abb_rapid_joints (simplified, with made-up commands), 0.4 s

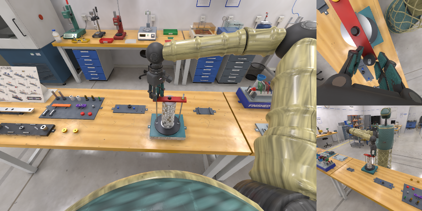R joints 115 46 68 118 -76 -79 -142, 639 -150 318, -1 0 -100, -49 87 0, 42. Torso joints 711. Base. Head -15 46. Camera 128 -21 781, 67 -18 -72, -26 -97 0
MoveAbsJ [115.1,46.1,68.2,117.9,-75.8,-79.5,-141.9], v10, fine, tool0;
g_MoveTo 42.0;
Set_torso [711.4];
Set_base [0.0,0.0,0.0];
Set_head [-15.1,46.2];

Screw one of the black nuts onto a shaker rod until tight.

MoveAbsJ [115.0,46.0,68.2,117.9,-75.8,-79.4,-141.8], v10, fine, tool0;
g_MoveTo 15.0;
